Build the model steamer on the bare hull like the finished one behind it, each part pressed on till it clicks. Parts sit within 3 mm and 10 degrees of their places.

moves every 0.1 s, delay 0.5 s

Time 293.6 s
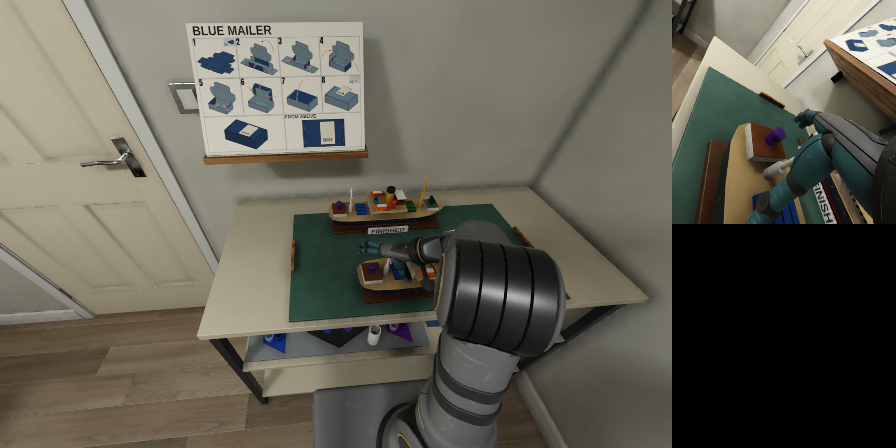C544 R532639350482598512418479553081t513469589i518610589m503611591e536552278 E495544

R513460497499500499500
R524449493498500497500
R537443489497500495500
R547442485496500494500
R554442483495500493500
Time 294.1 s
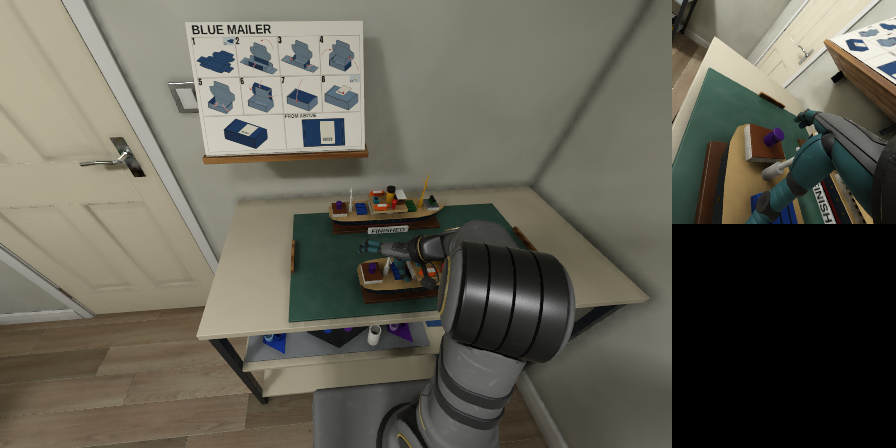C543 R527635357483598511418479553081t513469589i518610589m503611591e531549284 E495544

R557444482494500492500
R556447482493501492500
R553452483494500492500
R546464485495500493500
R536476489496500494500
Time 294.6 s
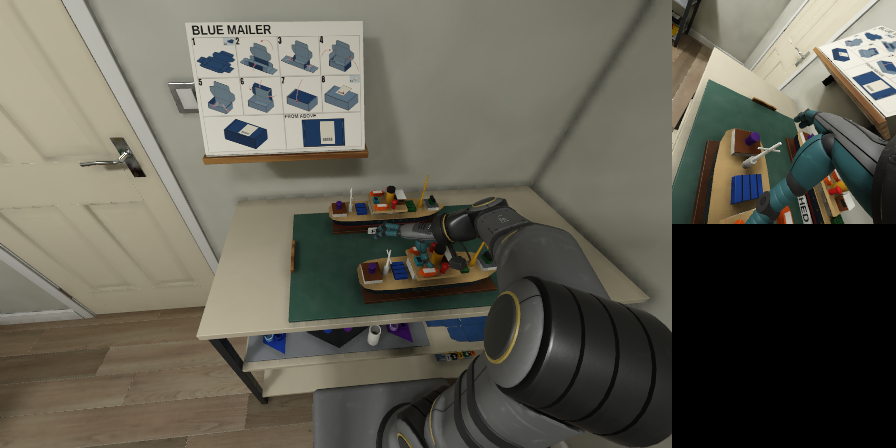C544 R543618346487599509417485553081t513469589i518610589m503611591e543549264 E495544

R523488493
R512495497498500498500
hold
hold
hold
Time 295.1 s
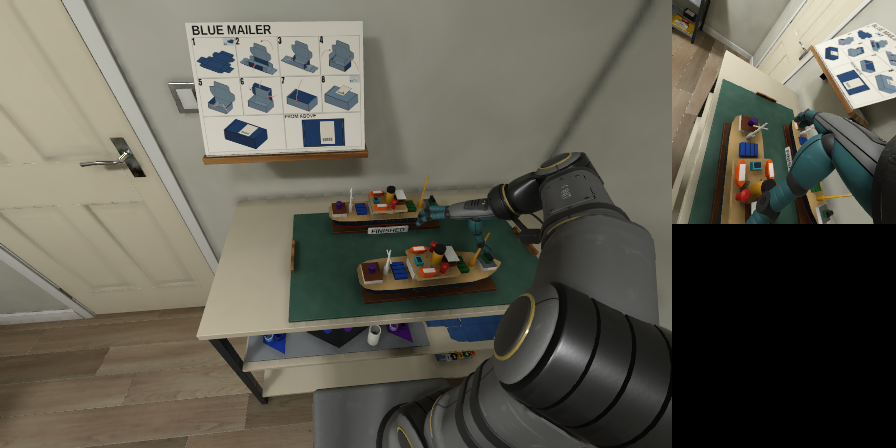C544 R564599339497600502416497554081t513469589i518610589m503611591e544549263 E495544

hold
hold
hold
hold
hold
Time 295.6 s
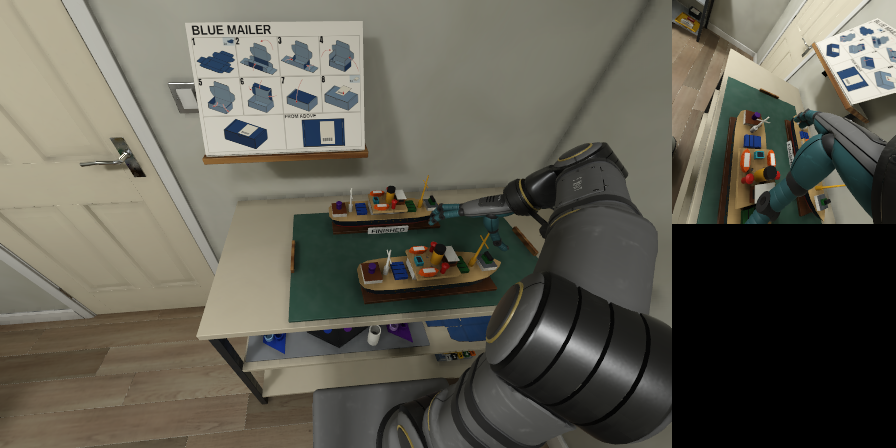C544 R568597338500600500416500554081t513469589i518610589m503611591e544550265 E495544

hold
hold
hold
hold
hold
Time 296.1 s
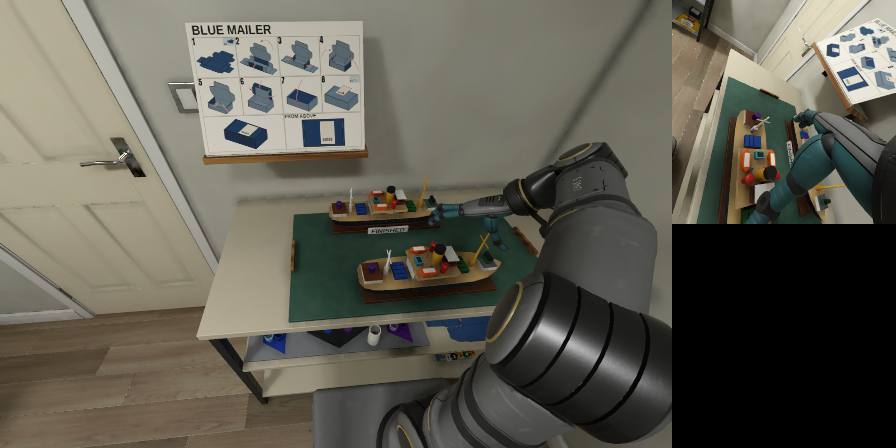C544 R568597338500600500416500554081t513469589i518610589m503611591e544550265 E495544

hold
hold
hold
hold
hold
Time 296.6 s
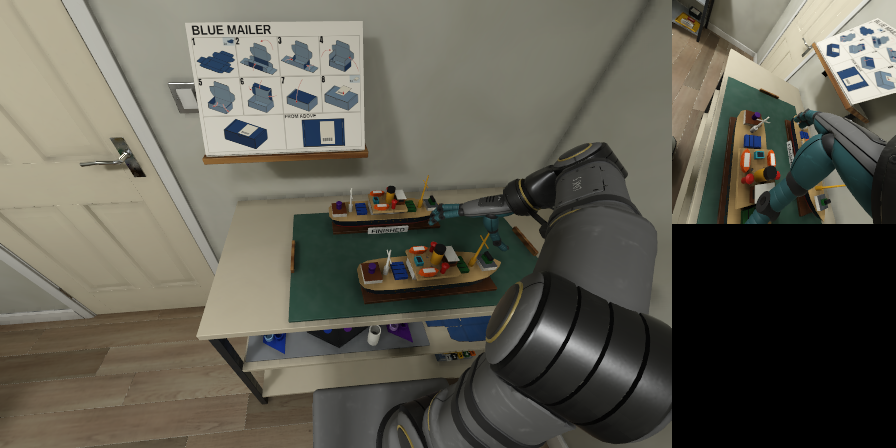C544 R568597338500600500416500554081t513469589i518610589m503611591e544550265 E495544

done
